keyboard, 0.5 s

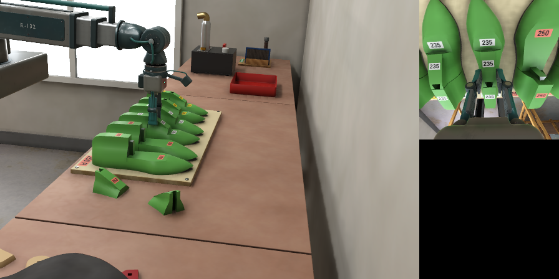R -139 413 1324, 0 100 0, -15 0 -99, 28. Camera 493, 2 33 94, 100 -5 0

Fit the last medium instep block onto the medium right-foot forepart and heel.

> z21
